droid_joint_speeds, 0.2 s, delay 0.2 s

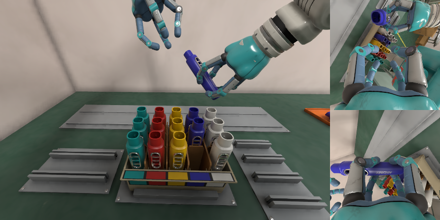R joints 76 61 -83 123 53 -45 -83, 463 -117 185, 44 46 -77, -89 17 -41, 35, tips 0 -24 123, 22 0 122, 0 25 123, -28 0 123. L joints 95 24 -80 51 -41 89 -48, 485 -1 290, -46 -45 -77, 9 -88 46, 39, tips 0 27 123, 27 0 123, 0 -26 123, -27 0 123. Torso joints 447. Base. Head 0 34. Camera 166 1 305, 83 0 -56, 0 -100 0

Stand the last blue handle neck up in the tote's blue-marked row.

[0.02, -0.13, 0.05, 0.04, -0.17, -0.05, 0.06, 0.84, 0.000, 0.000, 0.000, 0.000, 0.000, 0.000, 0.000, 0.000, -0.005, 0.000, 0.000, 0.000, 0.00, -0.02, 0.00, -0.04, 0.02, 0.02, 0.01, 0.69, 0.000, 0.000, 0.000, 0.000, 0.000, 0.000, 0.000, 0.000, 0.000, 0.000, 0.000, 0.000, 0.001, 0.000, 0.000, 0.00, 0.00, 0.00]
